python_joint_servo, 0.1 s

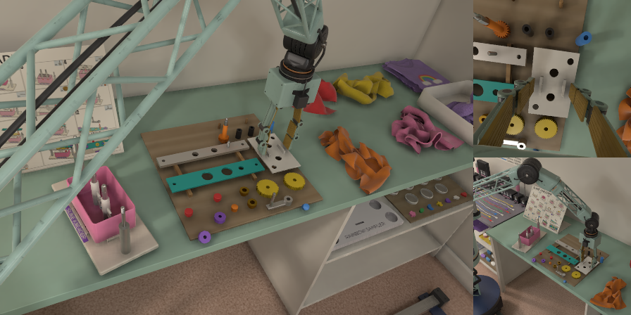R joints -32 61 73 0 46 -57, 843 513 57, 0 0 -100, 100 -1 0, 79. Torso joints 166. Base. Camera 234 -187 780, 42 62 -66, 88 -45 14
arm.servo_j([-0.563, 1.067, 1.266, 0.002, 0.811, -0.995])
arm.gripper.move(0.079)
torso.move(0.166)
base.move(0.000, 0.000, 0.000)

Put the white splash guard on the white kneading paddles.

arm.servo_j([-0.563, 1.074, 1.268, 0.002, 0.799, -0.995])
